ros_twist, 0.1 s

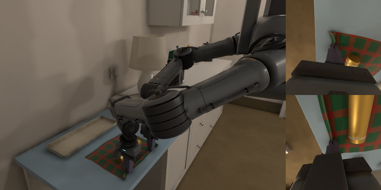R 431 105 14, 0 0 -100, 97 -23 0, 2. L 471 273 14, 0 0 -100, 97 -24 0, 2. Base. Camera 188 866 603, 33 -87 -37, -93 -36 1

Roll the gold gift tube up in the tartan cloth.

right_twist: {linear: {x: -0.045, y: 0.008, z: 0.030}, angular: {x: 0.00, y: 0.00, z: 0.00}}
right_gripper: {position: 0.005}
left_twist: {linear: {x: -0.046, y: 0.009, z: 0.031}, angular: {x: 0.00, y: 0.00, z: 0.00}}
left_gripper: {position: 0.005}
cmd_vel: {linear: {x: 0.000, y: 0.000}, angular: {z: 0.00}}
